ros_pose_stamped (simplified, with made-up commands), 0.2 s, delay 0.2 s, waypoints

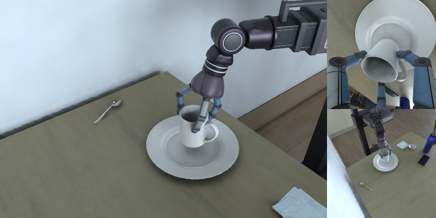R 563 -254 116, 30 -8 -95, -32 93 -18, 73, tips 0 -45 146, 38 23 146, -38 22 146. Camera 1044 254 702, -47 -63 -62, -80 60 -1
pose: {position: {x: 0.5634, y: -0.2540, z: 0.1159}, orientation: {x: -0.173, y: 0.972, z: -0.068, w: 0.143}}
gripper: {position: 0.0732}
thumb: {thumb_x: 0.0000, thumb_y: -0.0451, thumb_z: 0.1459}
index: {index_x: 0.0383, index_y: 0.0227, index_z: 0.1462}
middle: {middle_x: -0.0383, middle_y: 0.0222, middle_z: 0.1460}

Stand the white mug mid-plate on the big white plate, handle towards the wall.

pose: {position: {x: 0.5634, y: -0.2541, z: 0.0819}, orientation: {x: -0.172, y: 0.972, z: -0.068, w: 0.143}}
gripper: {position: 0.0583}
thumb: {thumb_x: 0.0000, thumb_y: -0.0152, thumb_z: 0.1368}
index: {index_x: -0.0011, index_y: 0.0030, index_z: 0.1292}
middle: {middle_x: 0.0005, middle_y: -0.0002, middle_z: 0.1281}
